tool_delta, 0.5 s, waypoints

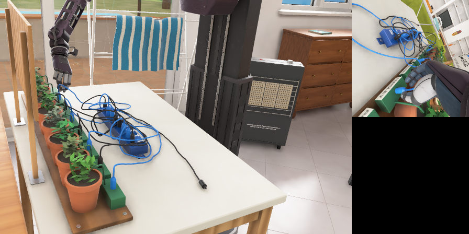R -391 448 1205, -23 96 -19, 63 0 -77, 20, tips 12 23 105, 20 56 106, 5 55 105, -8 34 55, -18 33 50. Base. Camera 536, 4 40 92, 100 -9 0

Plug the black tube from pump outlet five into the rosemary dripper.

R519502467497497516499t500500500i500499499m500499500r500500500l500500500
